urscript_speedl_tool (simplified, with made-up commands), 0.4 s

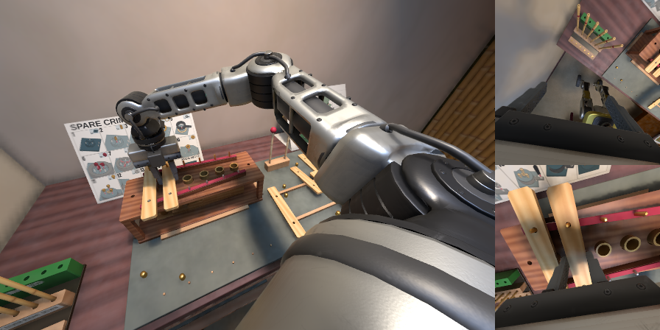R -238 347 353, 1 100 0, 92 0 40, 33. L -440 68 -63, 0 100 0, 70 0 72, 110. Base. Head -46 40. Camera 521, 0 64 76, 100 0 0

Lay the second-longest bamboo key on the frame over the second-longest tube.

right: speedl(in_tool([0.000, 0.000, -0.001, 0.00, 0.01, 0.00]), a=5)
right: rq_move(144)
left: speedl(in_tool([0.000, 0.000, 0.000, 0.00, 0.00, 0.00]), a=5)
left: rq_move(0)
set_base([0.000, 0.000, 0.000])
set_head([0.00, 0.00])
